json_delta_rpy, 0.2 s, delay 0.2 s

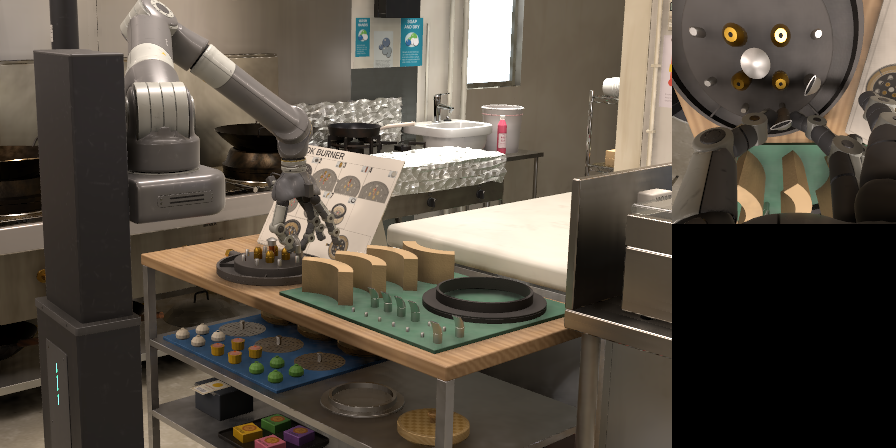R 509 220 85, 5 0 -100, 100 6 5, 11, tips 0 -19 175, 30 95 176, 0 16 178, -30 96 176. Camera -743 -1751 632, 56 80 -21, 82 -57 1

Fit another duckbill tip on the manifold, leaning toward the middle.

{"arm": {"position": {"x": 0.0, "y": 0.4, "z": -2.9}, "rotation": {"roll": 0.2, "pitch": -0.1, "yaw": -0.8}, "grip": 0.00}}
